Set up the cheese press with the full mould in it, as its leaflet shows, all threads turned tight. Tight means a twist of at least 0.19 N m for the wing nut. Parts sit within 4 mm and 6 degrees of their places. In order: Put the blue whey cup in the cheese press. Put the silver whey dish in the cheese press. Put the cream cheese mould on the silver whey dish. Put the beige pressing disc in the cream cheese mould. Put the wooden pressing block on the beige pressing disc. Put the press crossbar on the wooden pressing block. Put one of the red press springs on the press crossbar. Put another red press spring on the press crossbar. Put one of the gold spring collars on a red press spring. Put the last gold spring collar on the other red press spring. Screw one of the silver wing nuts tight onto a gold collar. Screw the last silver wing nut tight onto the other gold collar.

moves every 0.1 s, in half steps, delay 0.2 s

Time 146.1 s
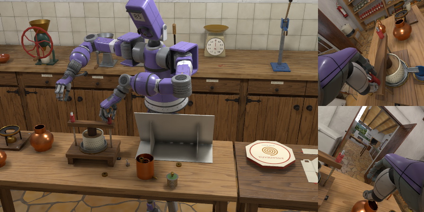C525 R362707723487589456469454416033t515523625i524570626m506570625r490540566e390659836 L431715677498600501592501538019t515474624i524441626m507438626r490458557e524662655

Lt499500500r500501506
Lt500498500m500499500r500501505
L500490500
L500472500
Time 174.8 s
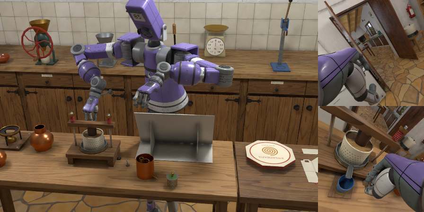C525 R401739717499600500453500412011t515533624i524557626m506559625r490542556e375665800 L475679632473590465547544577024t516481607i517426608m506456574r490460566e575655669

R487406436e499456452
R490404437501504502500e501454452
R491406439e503454453
R482408438498504501500e507454456
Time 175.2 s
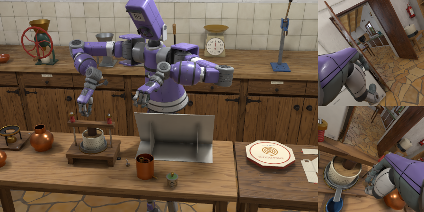C525 R397719703499600500451500413011t515533624i524557626m506559625r490542556e375656791 L475679632473590465547544577024t516481607i517426608m506456574r490460566e575655669

R468414436498504501500
R448438440
R432460445501502502500
R442496462
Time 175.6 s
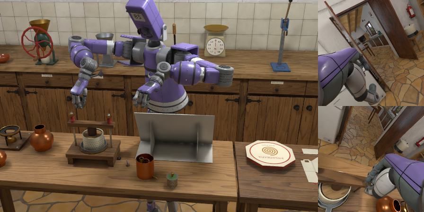C525 R392701690498600500448499414011t515533624i524557626m506559625r490542556e376647782 L475679632473590465547544577024t516481607i517426608m506456574r490460566e575655669

R467522479
R486524493
hold
hold
